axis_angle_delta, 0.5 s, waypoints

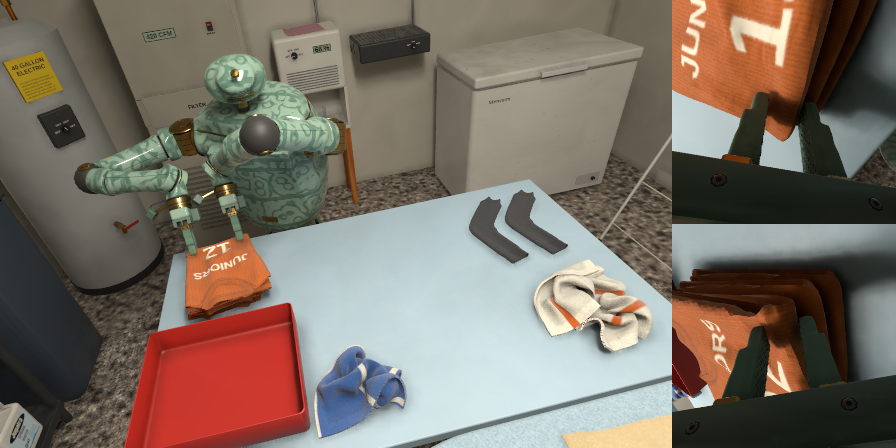R 461 -92 868, 48 32 -82, -68 -45 -58, 26. L 384 17 866, 48 31 -82, -69 -45 -57, 26. Base. Camera 1208 621 1584, -75 -28 -60, -25 96 -12

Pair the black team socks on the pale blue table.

right position: -2.2 -1.4 3.3; rotation: -0.56 0.83 0.01 9.6
left position: -2.1 -1.4 3.4; rotation: -0.55 0.83 0.00 9.2; gripper: 2.9
base: 0.0 0.0 0.0
